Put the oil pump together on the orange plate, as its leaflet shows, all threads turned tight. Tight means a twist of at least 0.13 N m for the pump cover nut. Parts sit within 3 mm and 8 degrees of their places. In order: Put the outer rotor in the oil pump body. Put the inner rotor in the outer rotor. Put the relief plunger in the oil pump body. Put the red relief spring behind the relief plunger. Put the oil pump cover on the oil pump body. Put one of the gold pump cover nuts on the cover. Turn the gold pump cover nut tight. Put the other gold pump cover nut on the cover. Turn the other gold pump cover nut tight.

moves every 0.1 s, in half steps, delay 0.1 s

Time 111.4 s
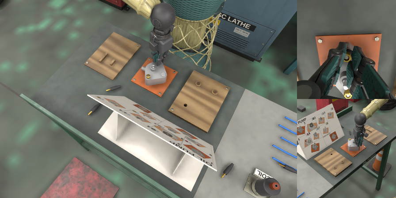C563 R513685396499600501547501412013e421595465

R500500500500608500500
R500500500498608501500
R500500500498608501500
R500500500498608501500
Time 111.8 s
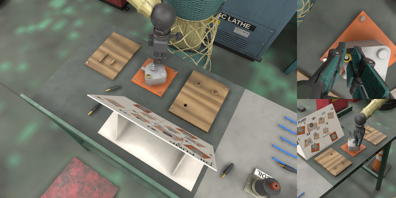C563 R513685396500600501470501405013e425587466

R500500500500608500500
R500500500500610500500
R500500500499612503500
R500500500499612503500
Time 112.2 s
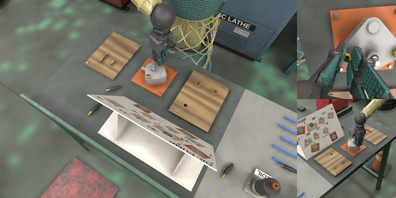C563 R513685396500600501410500457013e431578468

R500500500499612503500e549442509
R500500500498612501500
R500500500499614503500
R500500500501616502500
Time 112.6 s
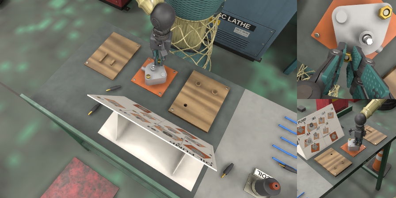C563 R513685396500600501408500538013e442567470

R500500500501618502500e573438510
R500500500499618503500
R500500500499616503500
R500500500499616503500
